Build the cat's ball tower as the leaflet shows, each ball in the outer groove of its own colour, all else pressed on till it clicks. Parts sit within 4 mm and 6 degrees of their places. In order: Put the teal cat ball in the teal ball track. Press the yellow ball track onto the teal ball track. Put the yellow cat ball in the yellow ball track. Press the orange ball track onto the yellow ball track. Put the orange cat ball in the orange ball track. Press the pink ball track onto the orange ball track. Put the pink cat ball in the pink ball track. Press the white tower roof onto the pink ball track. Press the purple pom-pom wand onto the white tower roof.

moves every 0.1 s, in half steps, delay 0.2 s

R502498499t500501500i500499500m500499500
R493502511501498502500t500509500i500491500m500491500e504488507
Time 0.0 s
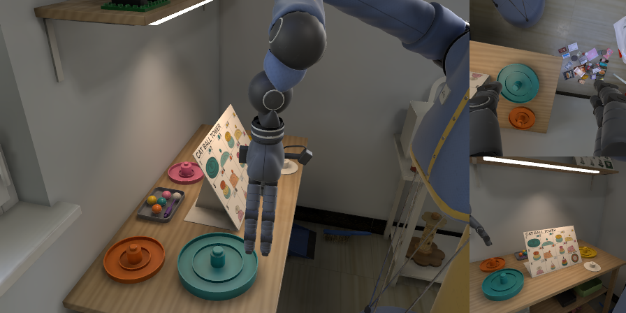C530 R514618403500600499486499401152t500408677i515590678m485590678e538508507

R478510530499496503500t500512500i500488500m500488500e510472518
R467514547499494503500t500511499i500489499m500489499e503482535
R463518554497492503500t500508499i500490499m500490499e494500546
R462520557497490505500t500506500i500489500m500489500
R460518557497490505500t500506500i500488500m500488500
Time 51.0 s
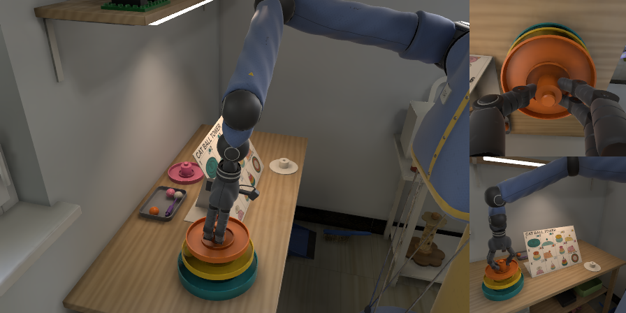C530 R490667447486599502476499403031t500472675i515526676m485525677e528537538

R502526499i500477493
R502518499e498506494
R502508499
R502498499
R502490499
R502490499
Rt500529488i500477492m500477492
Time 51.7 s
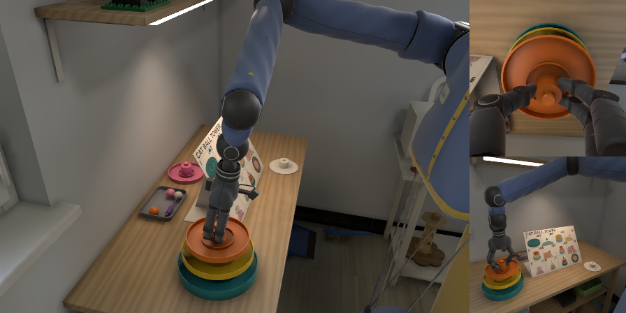C530 R490666447487599502476499403031t500472676i515526677m485525677e528536538

Rt500527489i500479493m500478492
Rt500525490i500480493m500479493
Rt500519493i500485495m500485495
R501494497t500507498i500495499m500495499
R501496497t500499500i500501500m500501500
Rt500498500i500502500m500502500
R502498499t500497500i500503500m500503500
R502498499t500497500i500504500m500504500
R501494497t500496500i500505500m500506500
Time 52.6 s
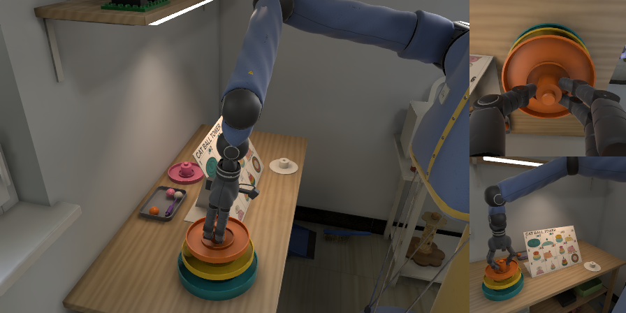C530 R490666447487599502476499403036t500470676i515528678m485527678e528536539

R503478497
R503458497500498500500t500498500
R499434498498496501500e510460511
R491418505496494501500
R470420524494488502500
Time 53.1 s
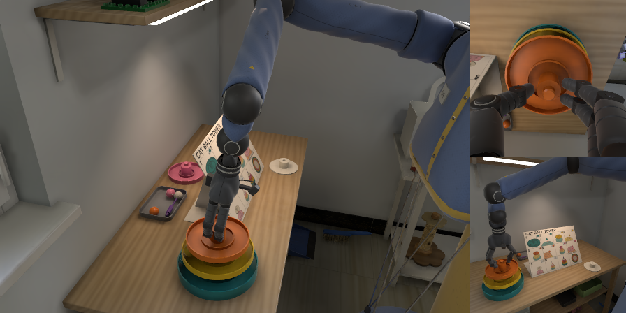C530 R490662447487599502477499403046t500465676i515534678m485534678e529533539

R449436544494482500500
R431462558492478501500e515488567
R421486561490472503500e513500567
R416504565489470504500e510518570
R420512566489468504500e509526566
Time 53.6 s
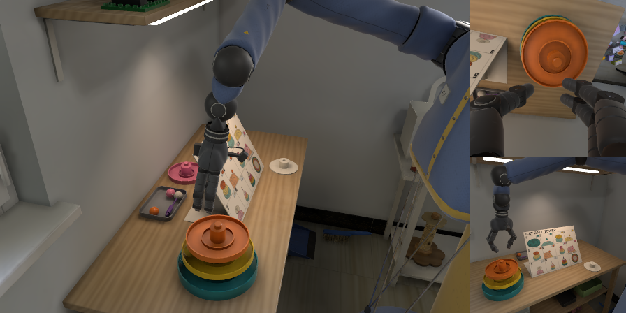C530 R480645455486599495489494401047t500465676i515534678m485534678e533523552

R424520569489468506500e508532563
R426522570489470506500e507532554
R429524573489472506500e507530548
R434530576491472505500
R439534577493474504500
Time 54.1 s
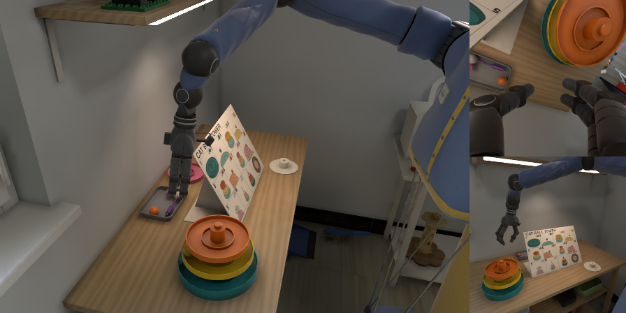C530 R458648472486597481518484403047t500465676i515534678m485534678e535528568

R442540575495476504500
R451550575497476505500
R458556572499478504500
R465560568501482504500e490542495
R474562561503484503500e491538492
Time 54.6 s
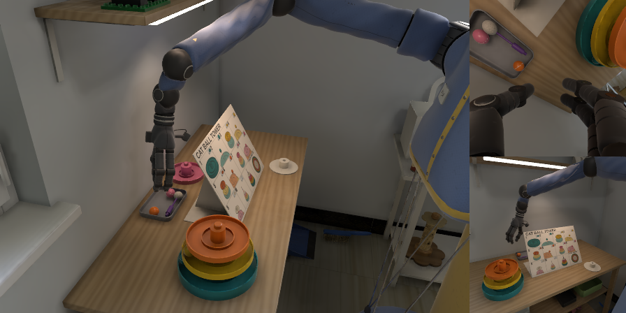C530 R441659492489596473541480411047t500465676i515534678m485534678e536536575

R480560549503488503500e491540490
R488558533503492501500e491544490
R495550518503496501500e492550494
R500538506e494554502
R503520501503500501500e496542499
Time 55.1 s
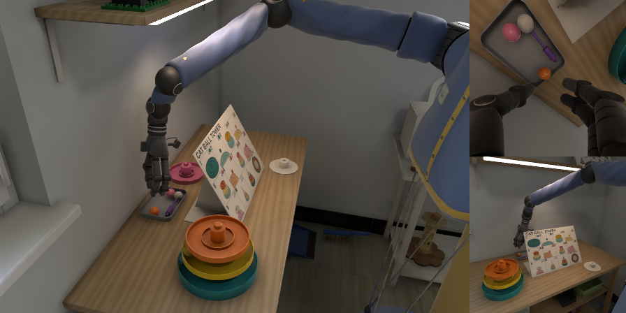C530 R434676508492596473553481418047t500465676i515534678m485534678e534545574

R502504499e497518497
hold
hold
hold
hold
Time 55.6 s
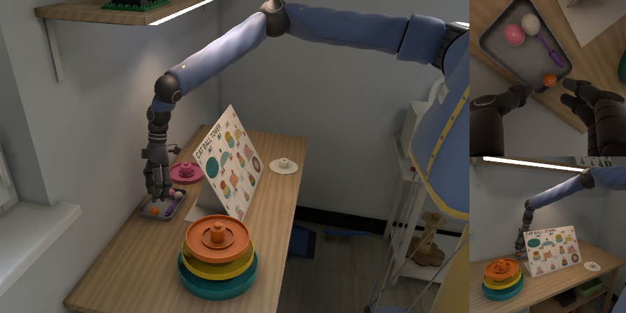C530 R434681509491596473554482418047t500465676i515534678m485534678e534552575

R502512493t500504500i500495500m500495500
R501524489
R500532487t500504500m500495500
R500530487t500504500i500496500m500496500
R502532487t500507499i500495499m500494499
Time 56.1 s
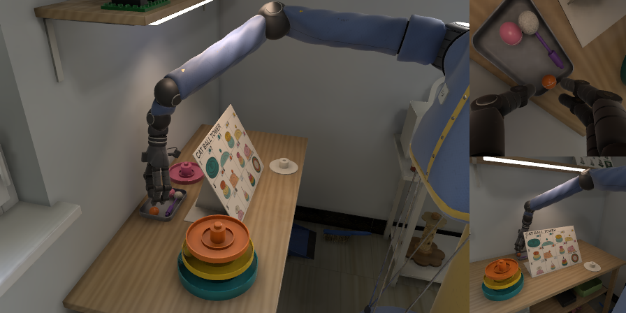C530 R434685508491596474554482418039t500468676i515530678m485530678e533554574

R500530487t500502500i500498500m500498500
R499526490t500508498i500494499m500493498
R499522492t500499501i500500501m500501501
R500510494m500502501
Rt500496501
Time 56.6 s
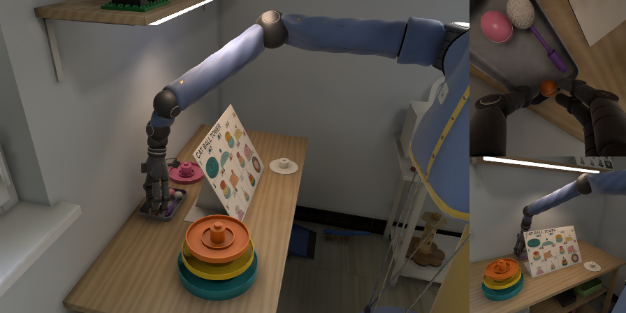C530 R433693505491596474554482418026t500476675i515525677m485524677e531560571

R501498497i500501500m500501500
hold
Rt500504500i500495500m500495500
Rt500505500
Rt500505500i500495500m500495500
Rt500501499i500499499m500498499
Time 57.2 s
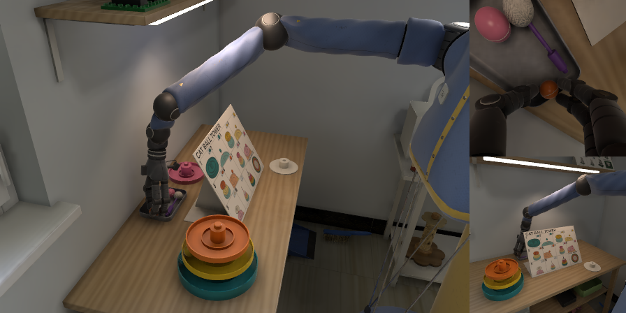C530 R433695505491596474554482418028t500474677i515524678m485524678e531562570

Rt500504498i500497498m500497498
Rt500507497i500495498m500495498
Ri500494498m500494498
Rt500507498
R501494497
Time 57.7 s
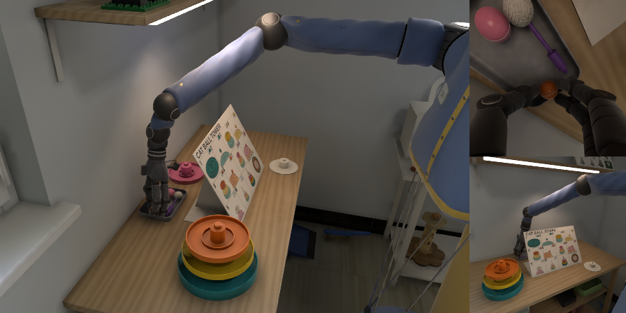C530 R433695505491596474554482418025t500475676i515523678m485523678e531562570

R498480492502500499500
R493462485
R491440471502506499500
R494428456504514499500e491462467
R504426434506520498500
R515428417506524500500
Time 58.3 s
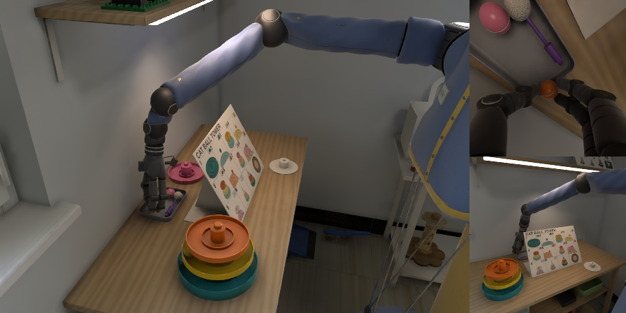C530 R431688502491596475553483417024t500476676i515523678m485522678e531558568

R527438409504528501500
R535444409504530501500
R546454409503532503500e495482470
R557456410503534503500e495482472
R565456416501534504500e498482480
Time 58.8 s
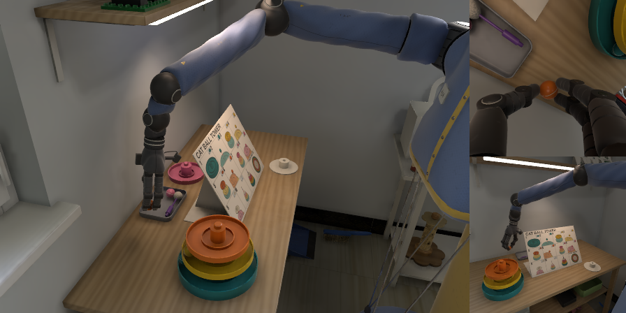C530 R436671482486597481532486406024t500476676i515523678m485522678e530548561

R573456421501534504500e498482480
R577458427502534506500e498486480
R578456428500532506500e498480473
R576460431499530504500
R576466435499526504500
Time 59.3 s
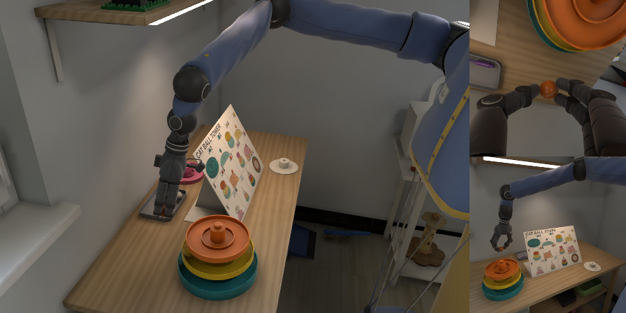C530 R453660461476596488502489401024t500476676i515523678m485522678e529541556

R568478444499522503500
R558490452501516502500
R542508467500510500500
R530522482500504500500e496514487
R515518493
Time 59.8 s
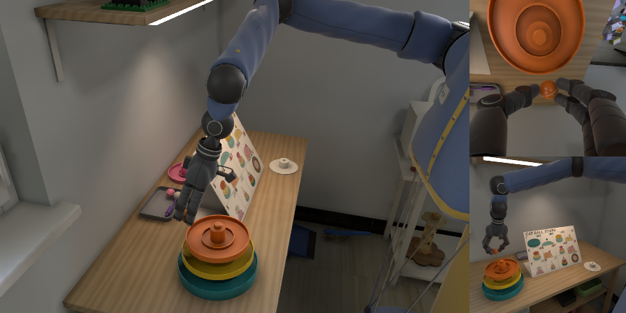C530 R471653446470595493480487403024t500476676i515523678m485522678e529538548

hold
hold
R503516497
R501536496
R501544496
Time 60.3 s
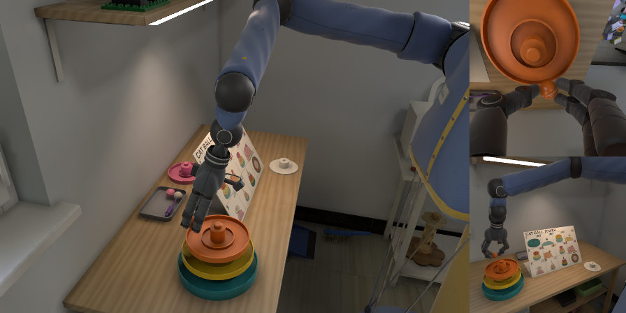C530 R475656444470595494478487403024t500476676i515523678m485522678e528539547

R501538497
R501528497
R501520497
R501508497e499504498
R504502499498500501500
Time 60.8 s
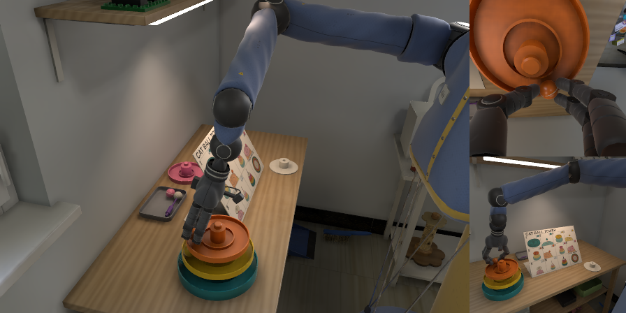C530 R475666443470595494478487403024t500476676i515523678m485522678e527546545

hold
hold
Rt500505499i500496499m500496499
Rt500502500i500499500m500499500
Rt500499500i500501500m500501500
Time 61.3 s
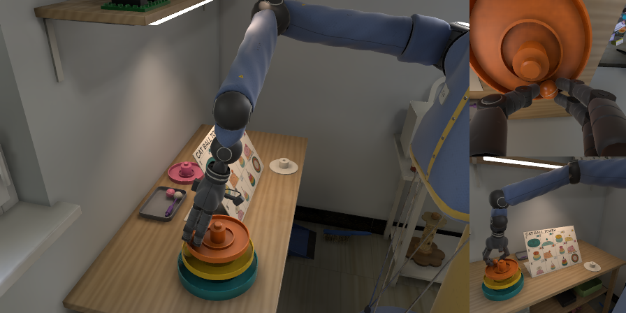C530 R475667443470595493478486403024t500476676i515523678m485522678e527546546

Rt500498500i500502500m500502500
Rt500497500i500503500m500503500
Rt500496500i500504500m500504500
Rt500488500i500512500m500513500
Rt500488500i500513500m500514500
Rt500491500
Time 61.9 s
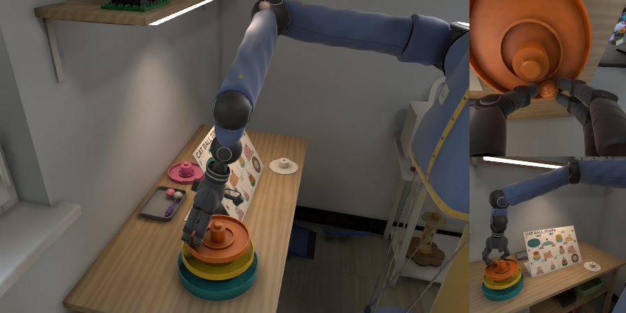C530 R475667443470595493478486403032t500472677i515526678m485526678e527546546

Rt500496500
Rt500498500i500502500
hold
R499494498
R494480496
R487460494
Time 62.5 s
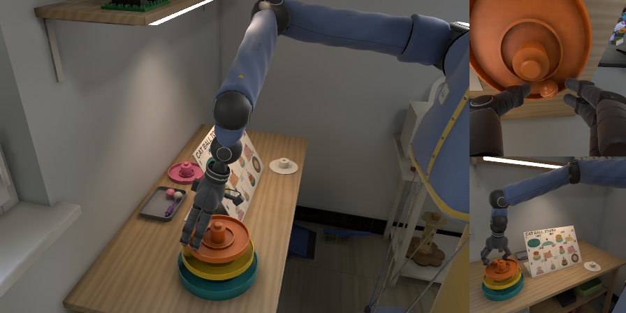C530 R475667443470595493478486403057t500459677i515539678m485540678e527546546

R478438503500498500500
R468426519500496500500
R456436546499494498500e512462538
R448454572499492498500
R444474588501490496500
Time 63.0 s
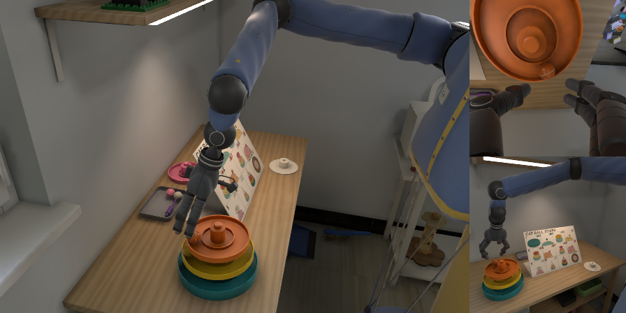C530 R470656445470595492480486403058t500459677i515539678m485540678e528540548

R446486593501488496500
R451494594501488496500
R458498598501488496500e518500561
R468502601499488498500e522498567
R480504605499488498500
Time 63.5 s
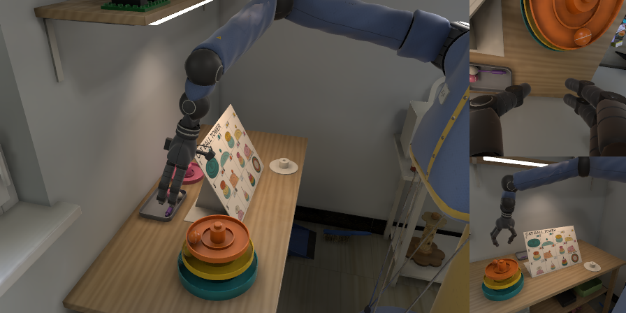C530 R456649467474596490489487402058t500459677i515539678m485540678e532536564

R490506606501486497500
R497506608501486497500
R504506608501488497500e531502570
R509504606501488497500e532500567
R515504604503488497500e534500565
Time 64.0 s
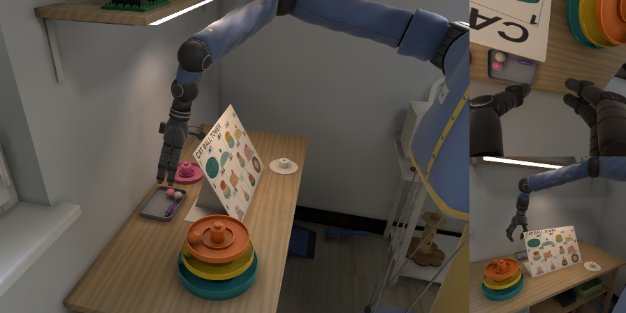C530 R450651495478597487501487401058t500459677i515539678m485540678e539536583

R518504606503488497500e534498560
R516508606504488494500
R513512605506488494500
R508520603506488492500
R504528602508488491500e509506516
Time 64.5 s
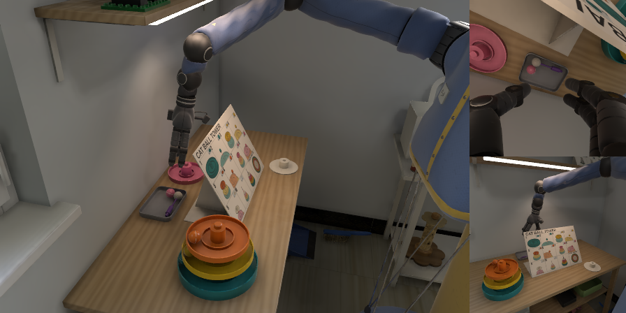C530 R453653524482598487511489401058t500459677i515539678m485540678e548534601

R500536599510488491500
R499540595511488490500
R498544591511490490500
R498544585511492490500
R498544570510494491500e483542487
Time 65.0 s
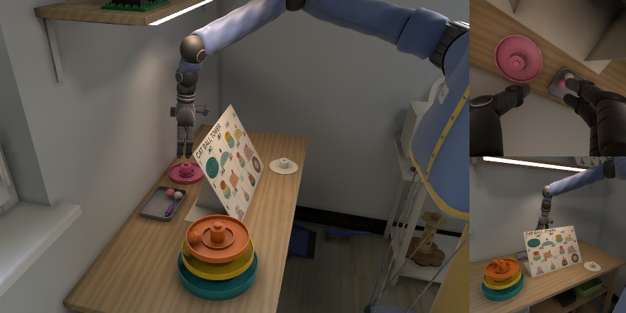C530 R453662552491599492522494403058t500459677i515539678m485540678e551536606

R499544555508494493500e484548488
R503542535507496496500e483544487
R502534518505498496500
R502520508504500499500
hold
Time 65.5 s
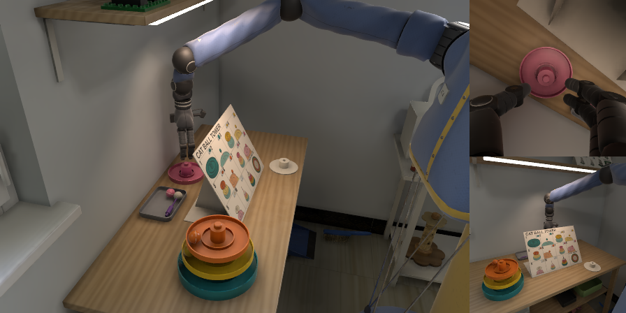C530 R453675569499600498528498404058t500459677i515539678m485540678e549545604

hold
hold
hold
hold
R503520495t500505500i500495500m500495500
